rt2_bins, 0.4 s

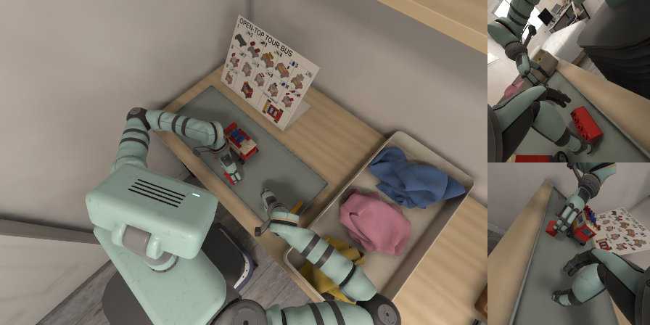R 393 -44 58, 2 2 -100, 50 87 3, 38, tips 13 14 105, 20 64 105, 5 65 105. L 379 140 49, 0 0 -100, 8 100 0, 74, tips 13 4 104, 20 -82 105, 5 -82 105. Base. Camera 227 -146 897, 24 31 -92, 72 -69 -4

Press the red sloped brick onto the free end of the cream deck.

0 128 128 128 128 128 128 134 128 128 128 128 128 128 128 128 128 128 127 126 127 129 126 21 128 128 128 128 128 128 128 128 128 128 128 128
